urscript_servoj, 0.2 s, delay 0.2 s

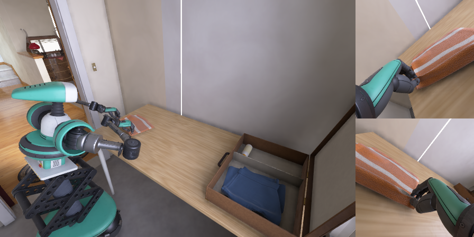R joints 83 55 -73 143 23 -102 91, 493 -142 42, 28 -3 -96, 92 -27 27, 1, tips 18 43 122, 22 60 127, 3 57 126, -13 51 122, -27 52 109. L joints 117 60 -105 131 37 -55 77, 554 101 42, 25 -13 -96, -93 24 -27, 0, tips 20 -48 121, 16 -62 126, 4 -53 124, -12 -51 122, -28 -53 110. Torso joints 99. Base. Camera -156 -1104 785, 69 52 -50, 60 -80 -1
servoj([1.4420, 0.9538, -1.2683, 2.4909, 0.3985, -1.7807, 1.5867]) # right
rq_move(254) # right
set_thumb([0.018, 0.043, 0.122]) # right
set_index([0.022, 0.060, 0.127]) # right
set_middle([0.003, 0.057, 0.126]) # right
set_ring([-0.013, 0.051, 0.122]) # right
set_little([-0.027, 0.052, 0.109]) # right
servoj([2.0490, 1.0492, -1.8293, 2.2798, 0.6510, -0.9605, 1.3413]) # left
rq_move(255) # left
set_thumb([0.020, -0.048, 0.121]) # left
set_index([0.016, -0.062, 0.126]) # left
set_middle([0.004, -0.053, 0.124]) # left
set_ring([-0.012, -0.051, 0.122]) # left
set_little([-0.028, -0.053, 0.110]) # left
set_torso([0.099])
set_base([0.000, 0.000, 0.0000])

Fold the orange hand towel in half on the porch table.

servoj([1.4116, 0.9515, -1.2866, 2.5050, 0.3761, -1.7829, 1.6111]) # right
rq_move(255) # right
set_thumb([0.019, 0.071, 0.107]) # right
set_index([0.019, 0.037, 0.117]) # right
set_middle([0.004, 0.048, 0.121]) # right
servoj([2.0279, 1.0670, -1.8391, 2.3053, 0.6371, -0.9696, 1.3481]) # left
set_thumb([0.020, -0.072, 0.108]) # left
set_index([0.020, -0.038, 0.117]) # left
set_middle([0.004, -0.047, 0.121]) # left
set_ring([-0.012, -0.050, 0.122]) # left
set_base([0.000, 0.000, -0.0002])
